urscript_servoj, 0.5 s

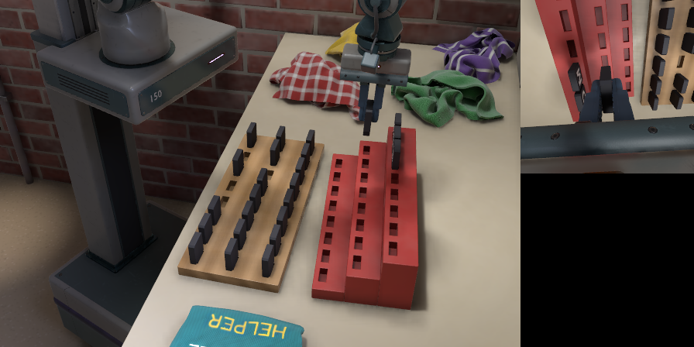R joints 6 39 12 91 -10 53 -104, 613 23 224, -3 -1 -100, -91 -40 3, 11. Torso joints 574. Base. Camera 1021 -840 821, -48 63 -61, 81 59 -3
servoj([0.0988, 0.6781, 0.2060, 1.5863, -0.1675, 0.9236, -1.8190])
rq_move(229)
set_torso([0.574])
set_base([0.000, 0.000, 0.0000])

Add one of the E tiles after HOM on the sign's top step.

servoj([0.0807, 0.8821, 0.2013, 1.3500, -0.1983, 0.9323, -1.8407])
rq_move(255)
set_base([0.000, 0.000, -0.0002])
